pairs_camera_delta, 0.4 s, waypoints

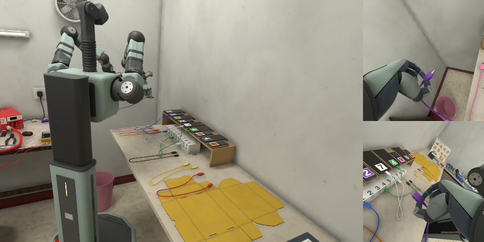R -199 -139 1466, 11 90 41, 46 32 -83, 5, tips 17 26 91, 15 49 92, 6 37 53, -8 36 47. L -433 -205 1663, 12 94 32, -6 33 -94, 3, tips 16 -27 90, 16 -48 92, 6 -38 53, -8 -36 47. Base. Camera 647, 8 -94 -33

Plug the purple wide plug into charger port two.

R: position x=+1 y=+7 z=+2 rotation rx=+0.0 ry=+0.0 rz=+0.0 grip=-5 thumb thumb_x=+1 thumb_y=+16 thumb_z=-8 index index_x=+3 index_y=-16 index_z=-11 middle middle_x=+0 middle_y=+0 middle_z=+0 ring ring_x=+0 ring_y=-1 ring_z=+1 | L: position x=+34 y=+70 z=-23 rotation rx=-1.4 ry=+16.3 rz=+5.8 grip=-3 thumb thumb_x=+1 thumb_y=-7 thumb_z=-3 index index_x=+1 index_y=+7 index_z=-4 middle middle_x=+0 middle_y=+0 middle_z=+0 ring ring_x=+0 ring_y=+0 ring_z=+0 | base forward=+0 left=+0 turn_left=+0.0
